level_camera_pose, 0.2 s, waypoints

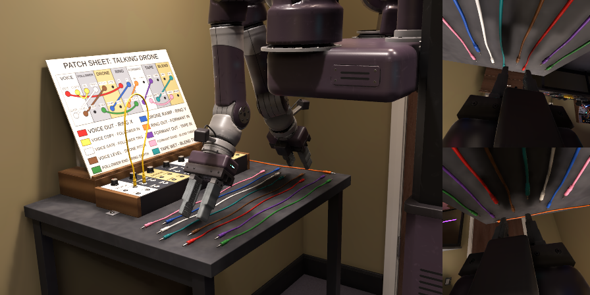R 196 367 1322, 36 79 50, -80 -1 59, 39. L -64 365 961, -36 79 -50, 81 0 -59, 34. Base. Camera 409, -1 24 97, 100 3 0
R549592580536579550420499559039 L484591490464579450581500441034 B500500500

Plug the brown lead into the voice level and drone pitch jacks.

R550595580536579550420500559020 L484595490464579450581500441019
